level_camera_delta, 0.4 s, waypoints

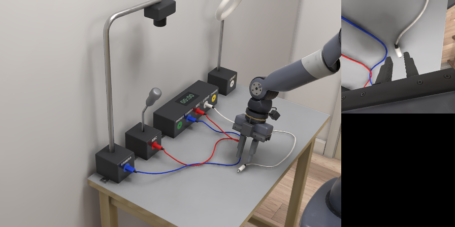R 250 948 1230, -20 95 -25, 78 0 -63, 26. Base. Camera 996, 1 54 84, 100 -2 0

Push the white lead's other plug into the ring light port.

R497531495499500501500 B500500500
